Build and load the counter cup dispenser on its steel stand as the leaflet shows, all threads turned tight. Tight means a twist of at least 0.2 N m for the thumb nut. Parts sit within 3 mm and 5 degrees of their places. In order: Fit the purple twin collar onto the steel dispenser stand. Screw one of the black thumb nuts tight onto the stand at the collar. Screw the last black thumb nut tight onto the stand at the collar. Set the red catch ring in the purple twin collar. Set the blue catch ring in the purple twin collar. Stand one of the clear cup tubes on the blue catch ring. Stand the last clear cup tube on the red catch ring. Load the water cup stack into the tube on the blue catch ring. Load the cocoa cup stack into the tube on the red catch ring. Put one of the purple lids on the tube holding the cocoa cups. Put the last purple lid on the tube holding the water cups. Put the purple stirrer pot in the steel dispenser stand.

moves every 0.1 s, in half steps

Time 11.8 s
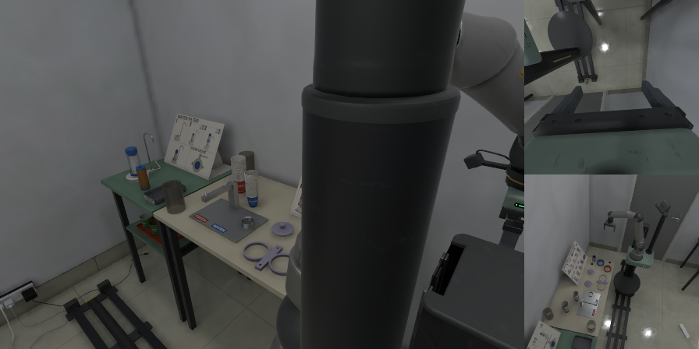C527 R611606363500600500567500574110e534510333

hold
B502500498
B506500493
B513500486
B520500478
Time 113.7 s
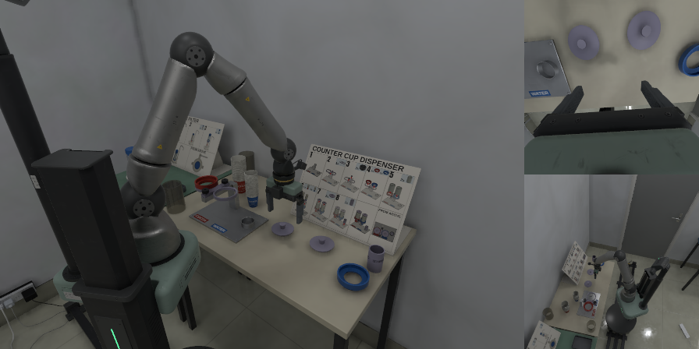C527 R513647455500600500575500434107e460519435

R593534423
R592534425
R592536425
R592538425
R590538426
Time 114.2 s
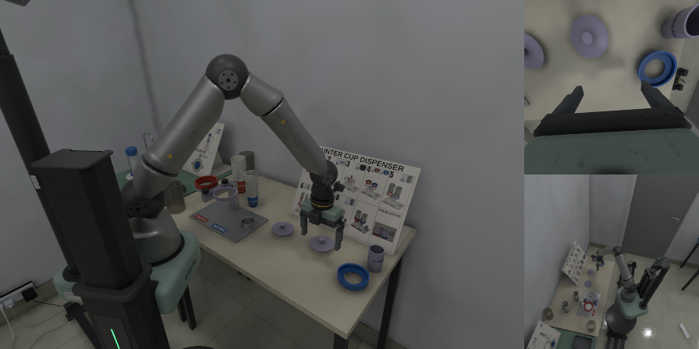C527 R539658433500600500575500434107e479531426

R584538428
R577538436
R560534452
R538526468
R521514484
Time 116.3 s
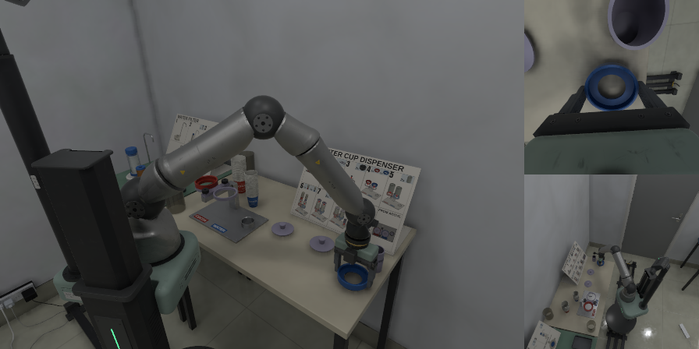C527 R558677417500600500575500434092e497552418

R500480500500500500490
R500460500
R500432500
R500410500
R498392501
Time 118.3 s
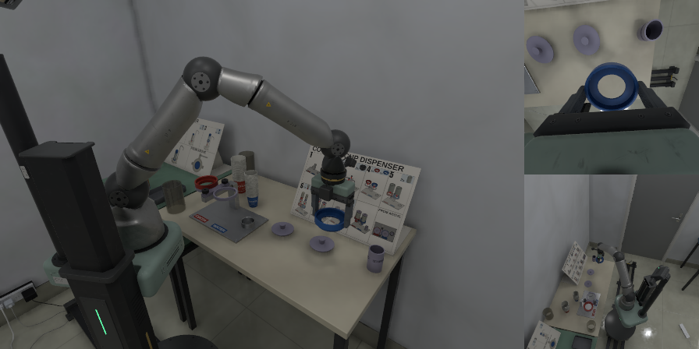C527 R540634433500600500575500434092e464531432

B522537500
B516526500
B507512500
hold
hold
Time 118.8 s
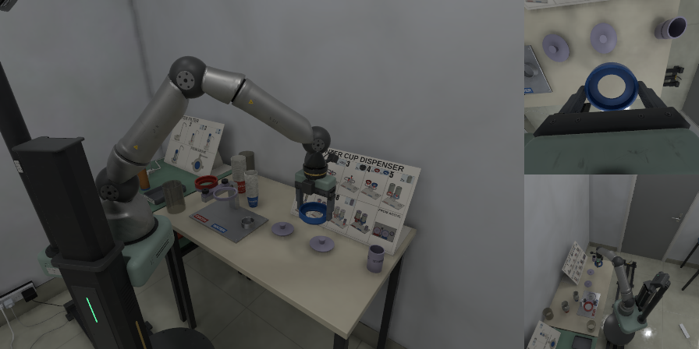C527 R532634440500600500575500434092e453531441

hold
hold
hold
R482500514
R463498529
R440494548
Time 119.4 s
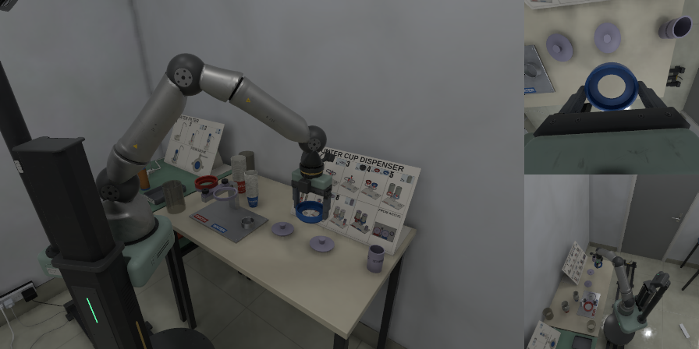C527 R528634443500600500575500434092e450528442

R422492562
R407490573
R403488577
R401486578
R402486580
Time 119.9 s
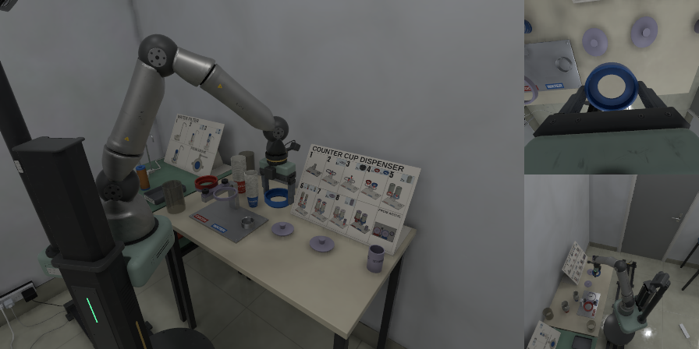C527 R503631463501600500575499434092e432517450

R402488580
R404490579
R403492577
R401496578
R402504580
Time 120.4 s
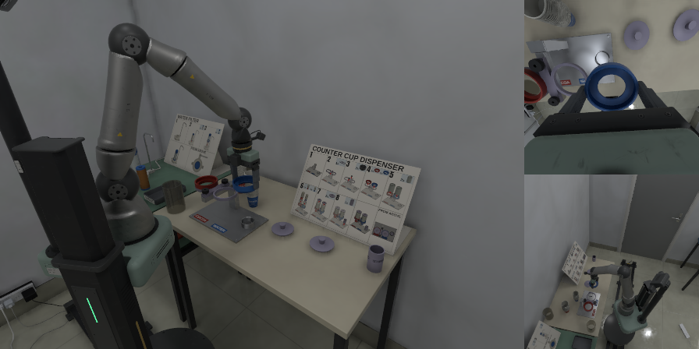C527 R475629485501600500575499434092e415511453

R406512576
R424528561
R445542544
R472540525
R489530509
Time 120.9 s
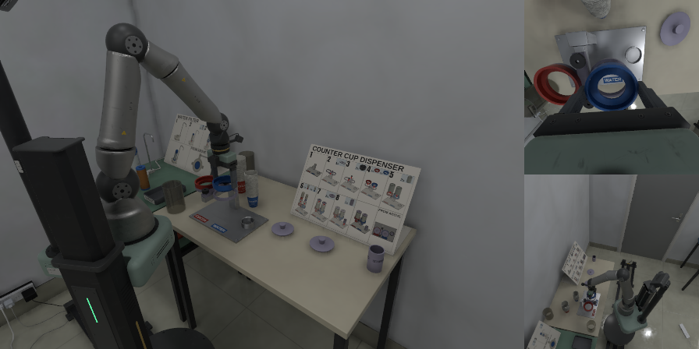C527 R457637500500600500575500434092e412511459

R496516502
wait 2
R502500499
hold
R502500499
R502500499
hold
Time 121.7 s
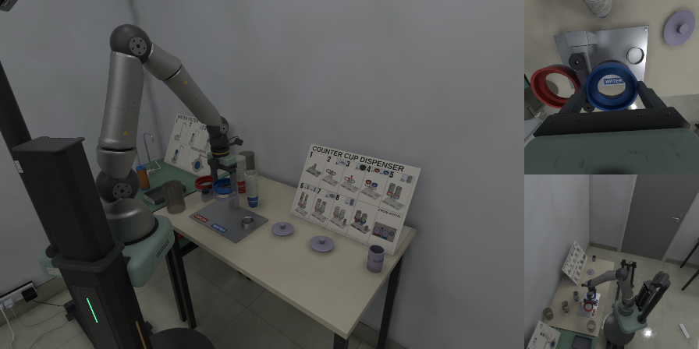C527 R457639500500600500575500434092e414511460

hold
hold
R500504500
R500510500
R500510500
R500510500
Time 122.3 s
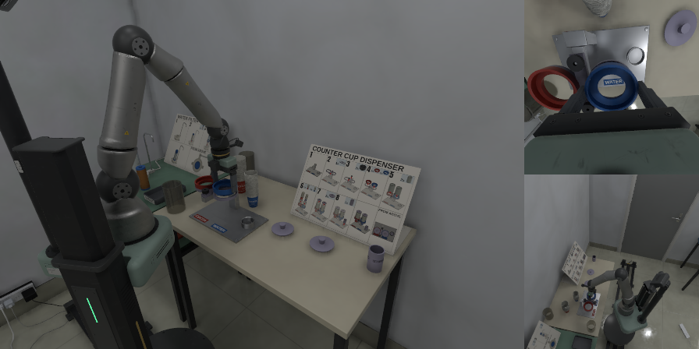C527 R457641500500600500575500434092e415512460

R500510500
R500510500
R500510500
R500510500
R500510500
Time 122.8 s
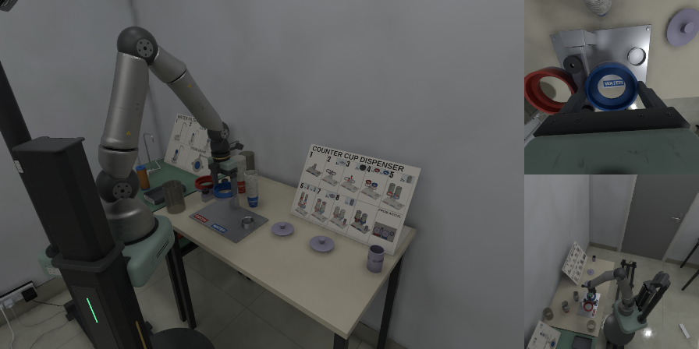C527 R457643500500600500575500434092e417513462

R500508500
R500506500
hold
hold
R500500500
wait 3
R500500500500500500510
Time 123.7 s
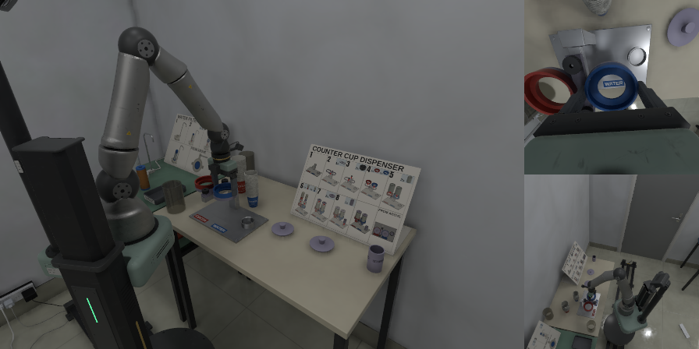C527 R457644500500600500575500434092e418513462

R500500500500500500509
hold
hold
R500496500
R500486500
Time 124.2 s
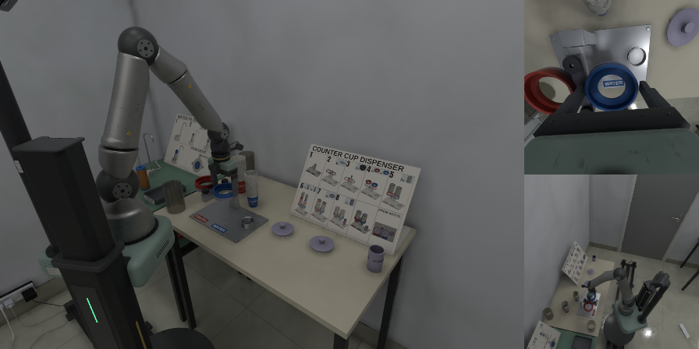C527 R457643500500600500575500434101e417513462

R500474500
R500462500
R502460499
R502468499
R500480500
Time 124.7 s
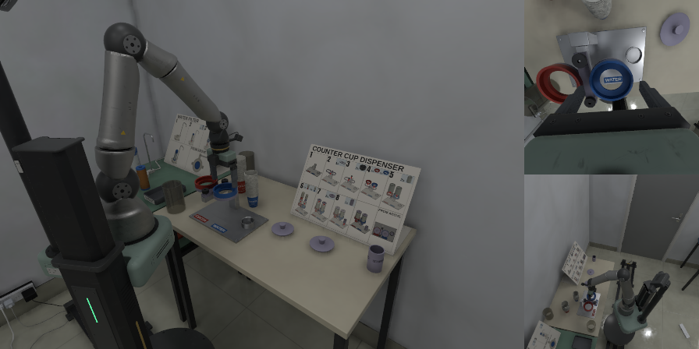C527 R457634500500600500575500434101e411510458

hold
hold
hold
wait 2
R498500501
hold
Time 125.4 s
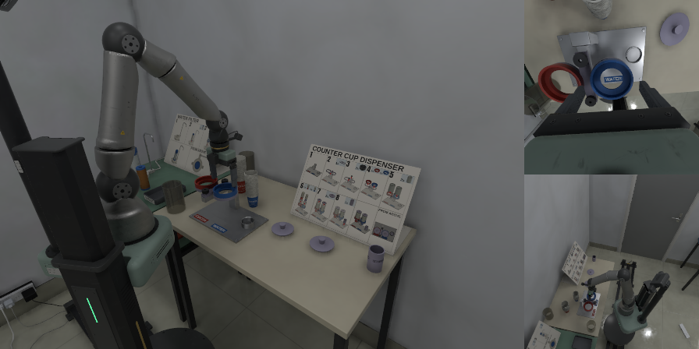C527 R457634500500600500575500434101e410510457

hold
hold
B501502500
B505510500
B510518500
B511518500
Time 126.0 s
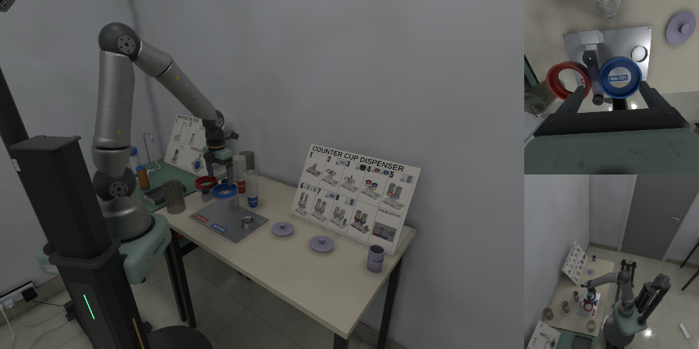C527 R452634504500600500575500434101e407510460

B506510500
hold
hold
hold
hold
hold
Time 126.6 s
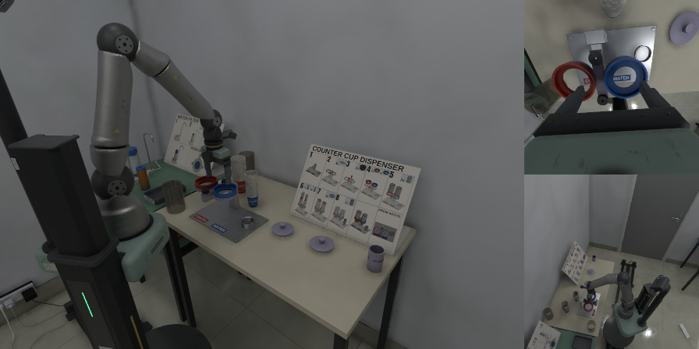C527 R451634505500600500575500434101e405510462

R504500520
R508502544
R513500571
R518498591
R520494607
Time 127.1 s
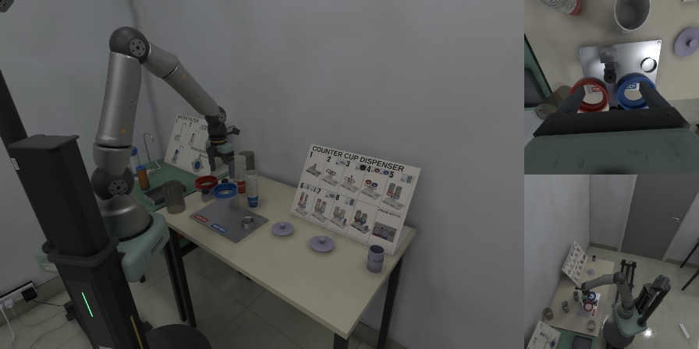C527 R454634520500600500575500434101e410513470

R522492615
R523490619
R525492618
R524492616
R522492617
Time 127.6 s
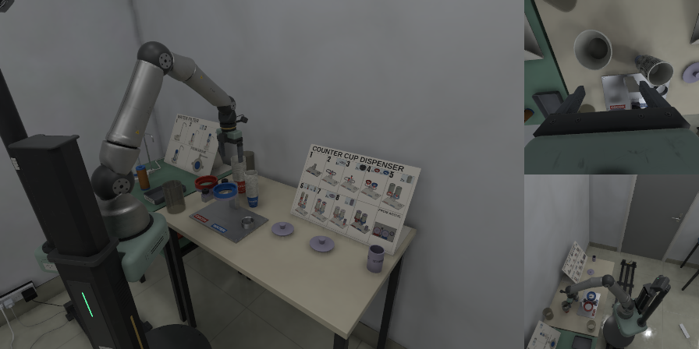C527 R461631552500600500575500434101e420524488

R523494619
R523496619
R523500619
R522504617
R523512608
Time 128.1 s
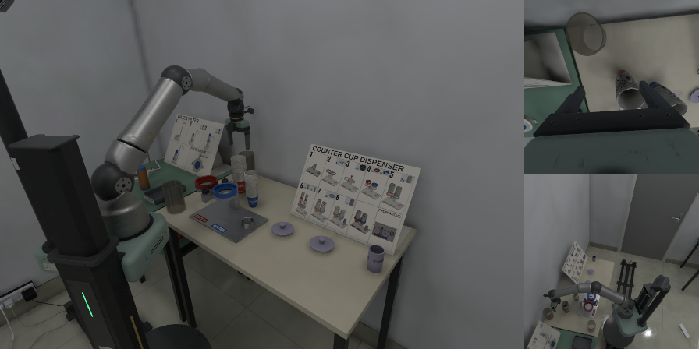C527 R467630585500600499575500434101e426544510

R522520600
R519530583
R514542568
R513544551
R506540530
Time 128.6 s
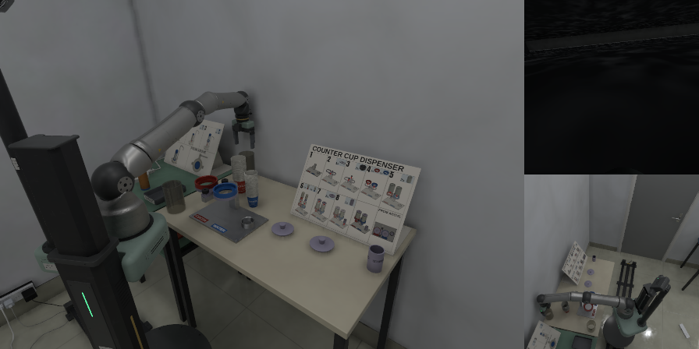C527 R471639607500600499575500434101e429577527

R504532514
hold
hold
hold
hold
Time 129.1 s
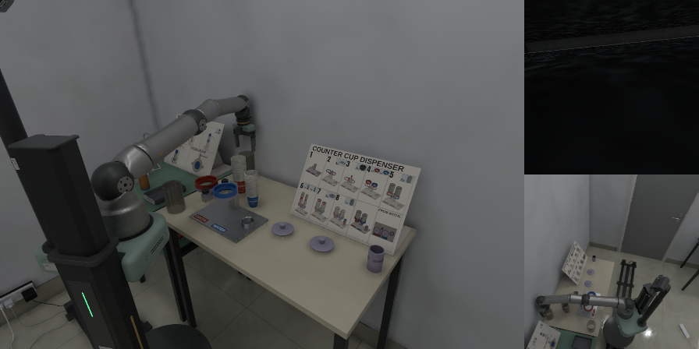C527 R472643608500600500575500434101e429583528

R503518497
R504536494
R505546496
R502548499
R500542500
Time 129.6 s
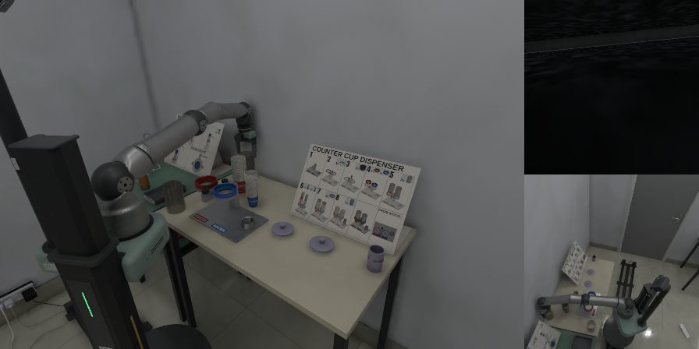C527 R472653607500600500575500434101e430584528

R500532500
R500516500
R500504500500500500460
R500500500500500500460
R500500500500500500460
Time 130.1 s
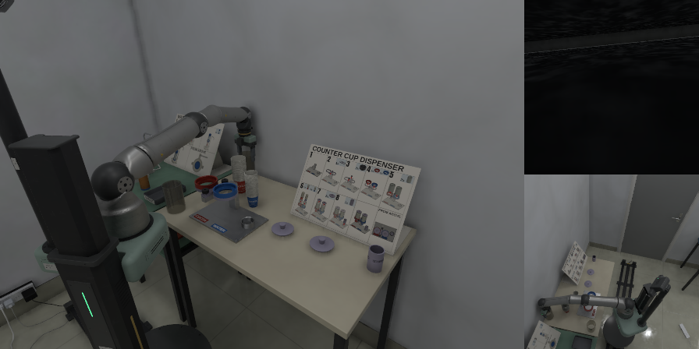C527 R472657607500600500575500434080e430586528

R502500499500500500490
R500496500500500500490
R500480500500500500490
R499456498
R499424494
R499400487
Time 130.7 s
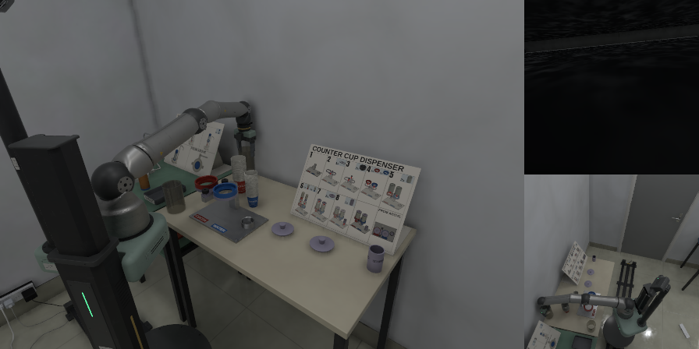C527 R472648607500600500575500434080e430580527

R497386477
R496384465
R493386449
R490394437e493390438
R487402425e490390426
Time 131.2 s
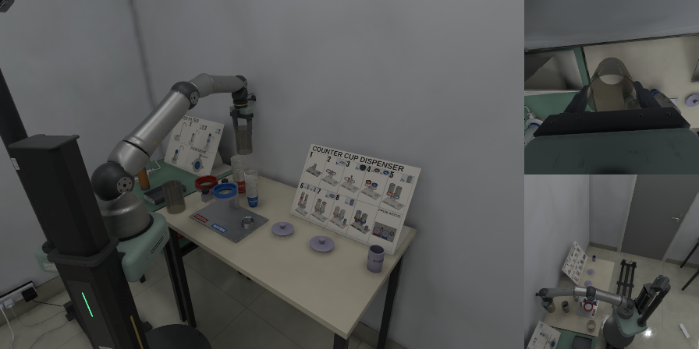C527 R471616595500600500575500434080e428553516

R488414412e481392421
R485428400
R485440391
R485450386
R484462383
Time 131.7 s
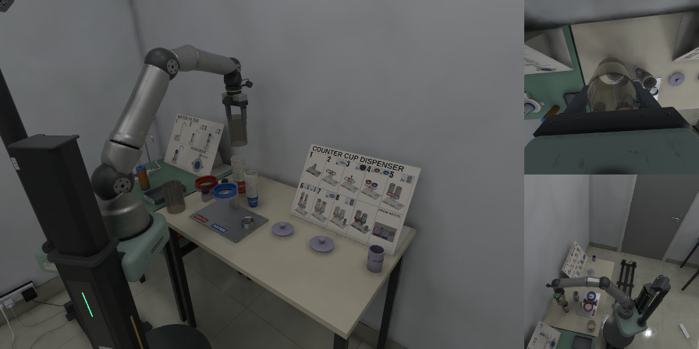C527 R467597567501600501575500434080e419525491

R482474379
R483484376
R483494376
R483504376
R484516378
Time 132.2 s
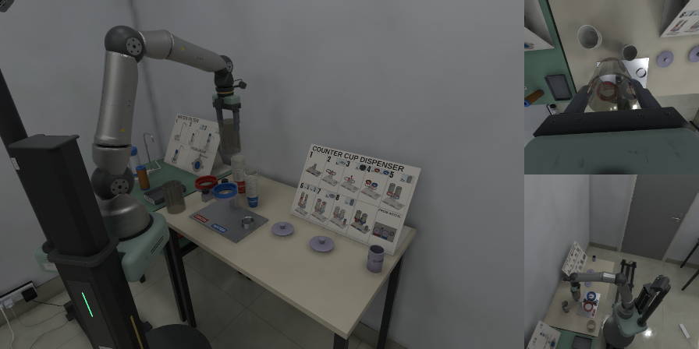C527 R462594533501600501575500434080e405511467

R483526381
R485540385
R486552393
R489560420
R492562451
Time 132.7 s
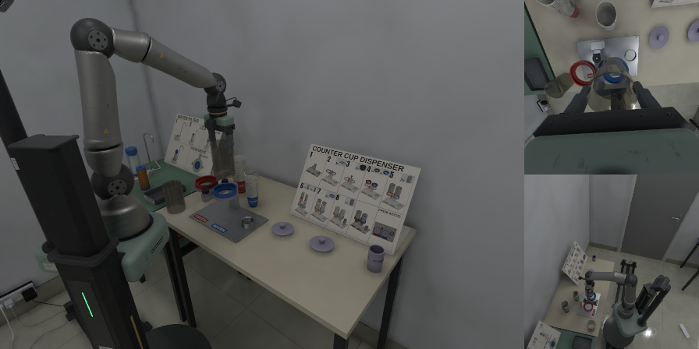C527 R458606503500600500575500434080e394507454

R496550476
R500534489
R501516497
R500504500
hold
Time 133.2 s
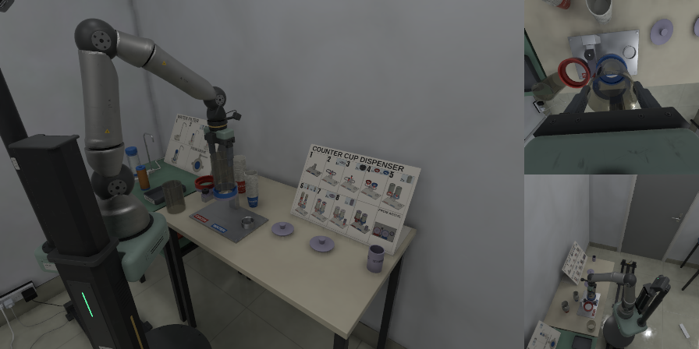C527 R457614500500600500575500434080e395507455

hold
hold
R500504500
R500508500
R501510502
R499508503
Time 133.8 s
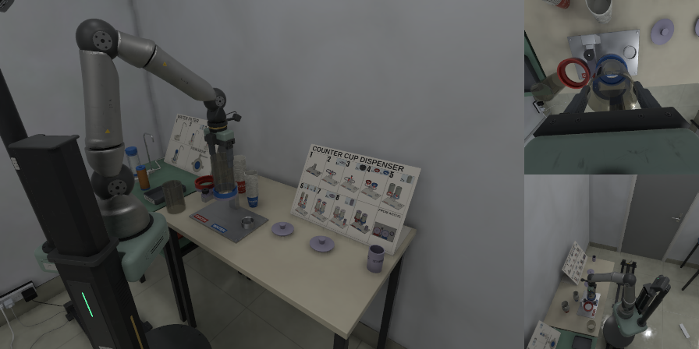C527 R457616500500600500575500434080e396508455

R498508501
R500510500
R500510500
R500510500
R500510500
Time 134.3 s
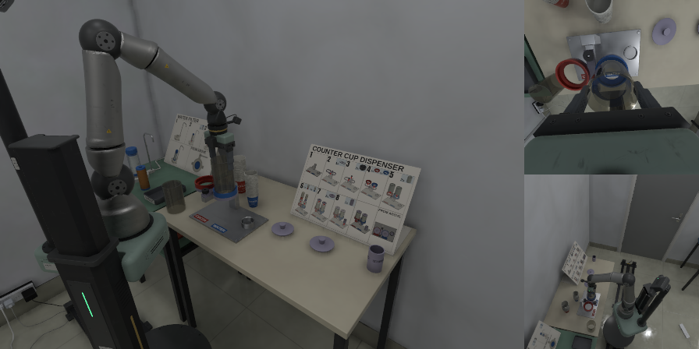C527 R457619500500600500575500434080e397508456

R500510500
R500508500
R500508500
hold
hold
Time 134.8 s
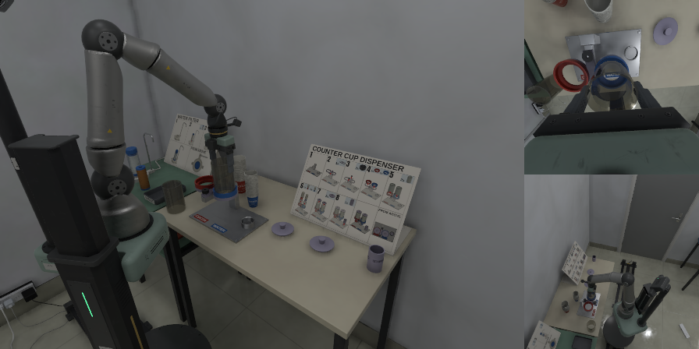C527 R457621500500600500575500434080e399508457

R500500500
hold
hold
hold
R500500500500500500513
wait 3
R500492500
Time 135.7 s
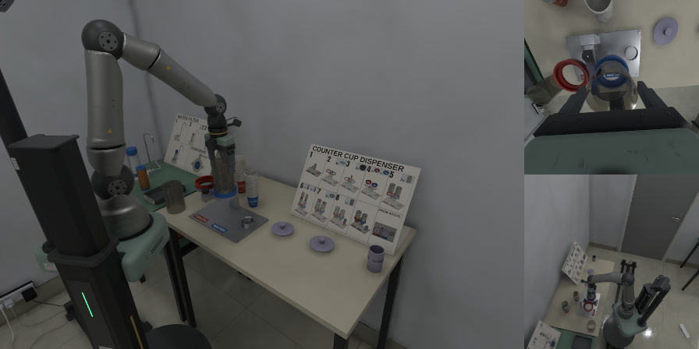C527 R457621500500600500575500434093e398508457

R500474500
R494452502
R480432509
R457430521
R425452539
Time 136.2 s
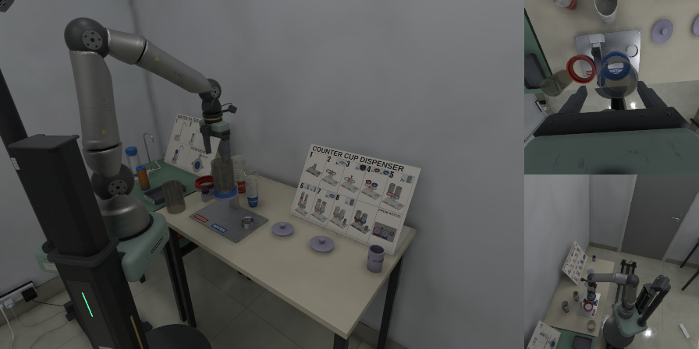C527 R452607503500600500575500434093e390507451

R402484551501500502507
R392508553
R394524553
R396538552
R398548551
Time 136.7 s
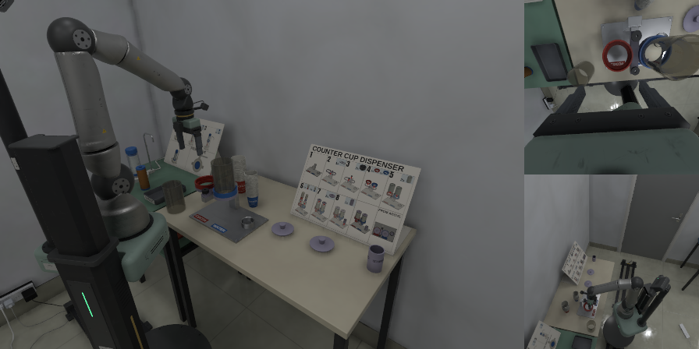C527 R423609517500600500575500434100e383506449

R403558549
R411570545
R420582541
R433590536
R452592525
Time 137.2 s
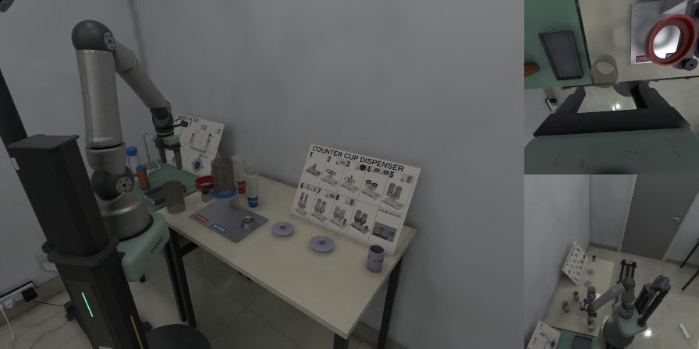C527 R400630529500600500575500434100e391508464

R471582515
R485558506
R494536502500498500500
R500516500
hold
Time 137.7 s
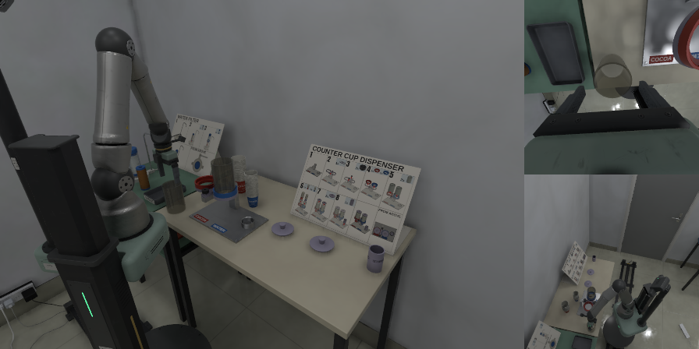C527 R396644531500600500575500434100e396512477

hold
hold
R503516501
R504534500
R502546499
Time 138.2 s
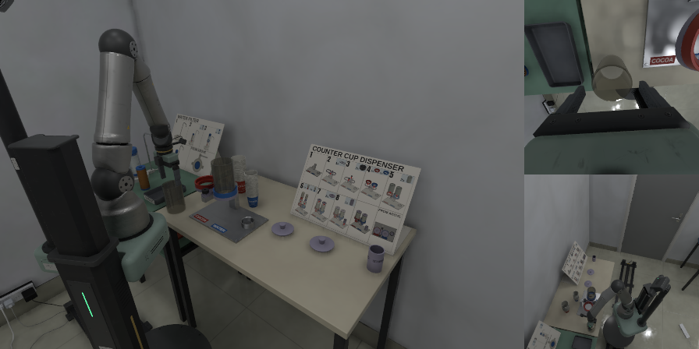C527 R396647531500600500575500434100e397514481

R501548497
R500542500
R500530500e514516527
R500516500e510508513
R502506499500500500460
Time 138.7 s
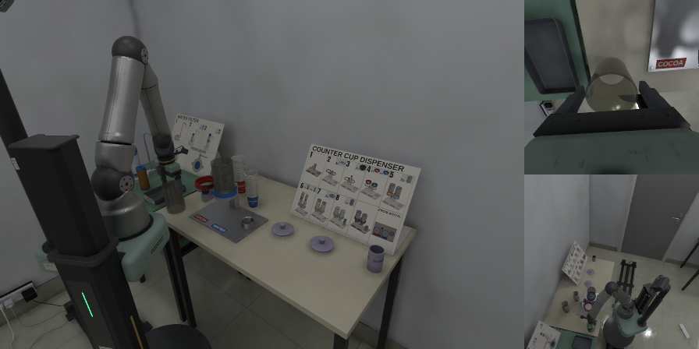C527 R396657531500600500575500434100e400518489

R500500500500500500460
R500498500500500500460
R500500500500500500490
R500496500500500500490
R500478500500500500490
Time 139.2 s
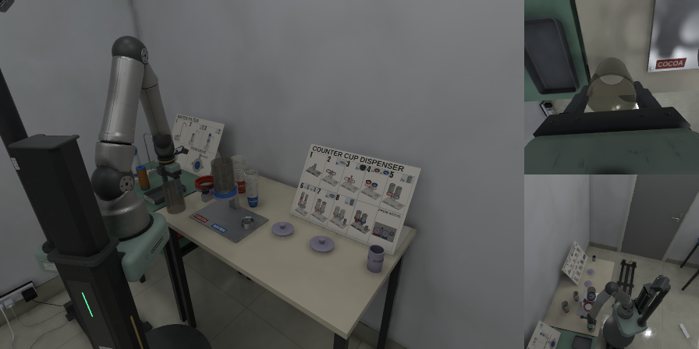C527 R396656531500600500575500434080e400518489

R502454499
R506424498
R512400497
R523386492
R535382489
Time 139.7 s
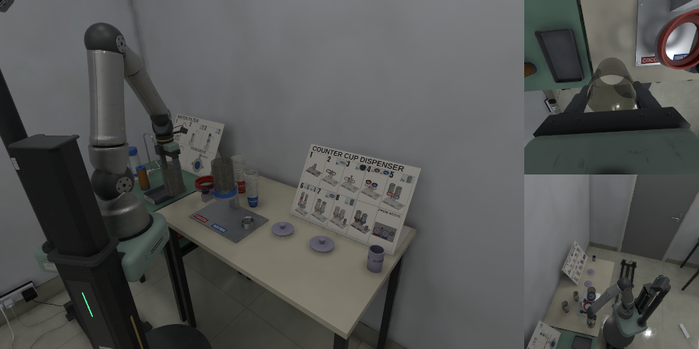C527 R400631530500600500575500434081e394509468

R546386486
R560392483
R576404478
R589418474500502500500
R603446471
